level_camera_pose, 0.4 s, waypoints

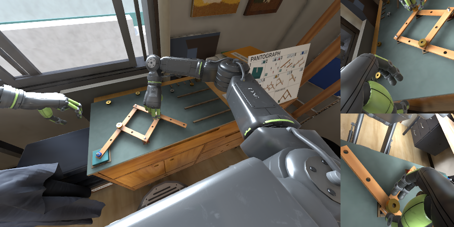R -60 438 357, -1 100 0, -11 0 -99, 32, tips 15 23 124, 23 70 125, 6 71 125, -10 40 66, -22 39 59. L -395 365 268, 0 100 0, -75 0 -66, 36, tips 14 -22 124, 23 -73 126, 6 -72 125, -10 -40 66, -21 -39 60. Base. Head -21 51. Camera 497, 0 78 63, 100 0 0
R485609339499600500489500401032t500500500i500500500m500500500r500500500l500500500 L401591317500600500425500434036t500500500i500500500m500500500r500500500l500500500 B500500500 E500500

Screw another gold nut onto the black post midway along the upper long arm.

R485609339500600501497501400032r500500499 E501500
